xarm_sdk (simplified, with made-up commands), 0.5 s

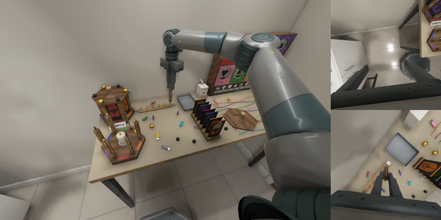R 727 -226 151, 0 0 -100, -86 -51 0, 19. L 458 536 295, 0 0 -100, 0 -100 0, 128. Base. Head -16 42. Camera 136 -22 527, 71 -20 -67, -27 -96 0
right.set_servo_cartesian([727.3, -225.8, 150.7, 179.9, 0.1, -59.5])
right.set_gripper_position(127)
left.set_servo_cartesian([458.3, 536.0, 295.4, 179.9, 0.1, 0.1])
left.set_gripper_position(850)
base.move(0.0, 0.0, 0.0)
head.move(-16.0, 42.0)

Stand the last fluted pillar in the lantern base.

right.set_servo_cartesian([686.6, -156.4, 240.2, 180.0, 0.0, -59.5])
right.set_gripper_position(0)
left.set_servo_cartesian([457.8, 536.2, 295.4, 180.0, 0.1, 0.1])
